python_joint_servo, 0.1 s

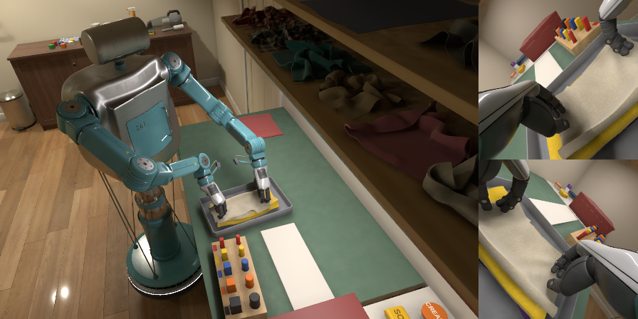R joints 69 5 -111 85 32 -86 124, 445 -21 31, 0 0 -100, 90 -44 0, 13, tips 15 32 125, 21 60 125, 4 61 125. L joints 39 20 -41 71 44 -52 -13, 556 133 33, -1 0 -100, -79 62 0, 13, tips 15 -33 124, 22 -61 126, 4 -61 125. Torso joints 367. Base. Camera 1082 -772 1033, -45 66 -60, 85 53 -6
right.servo_j([1.208, 0.087, -1.933, 1.480, 0.553, -1.499, 2.161])
right.gripper.move(0.013)
right.move_thumb(0.015, 0.032, 0.125)
right.move_index(0.021, 0.060, 0.125)
right.move_middle(0.004, 0.061, 0.125)
left.servo_j([0.685, 0.348, -0.720, 1.234, 0.760, -0.913, -0.221])
left.gripper.move(0.013)
left.move_thumb(0.015, -0.033, 0.124)
left.move_index(0.022, -0.061, 0.126)
left.move_middle(0.004, -0.061, 0.125)
torso.move(0.367)
base.move(0.000, 0.000, 0.000)

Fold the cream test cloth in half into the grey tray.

right.servo_j([1.221, 0.087, -1.946, 1.475, 0.566, -1.486, 2.166])
right.move_thumb(0.015, 0.033, 0.124)
right.move_index(0.022, 0.061, 0.125)
right.move_middle(0.004, 0.062, 0.125)
left.servo_j([0.694, 0.339, -0.721, 1.219, 0.762, -0.911, -0.226])
left.move_index(0.021, -0.061, 0.125)
left.move_middle(0.004, -0.060, 0.125)
